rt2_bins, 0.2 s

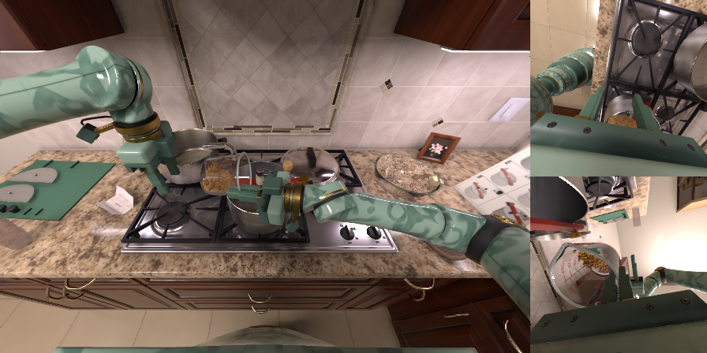R 373 71 284, 24 96 -13, -97 24 -6, 4. L 400 225 297, 0 0 -100, 100 -2 0, 50. Base. Head 0 45. Camera 112 0 594, 71 0 -71, 0 -100 0

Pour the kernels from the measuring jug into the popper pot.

0 127 125 127 138 127 128 255 128 128 128 128 128 128 139 128 128 128 128 128
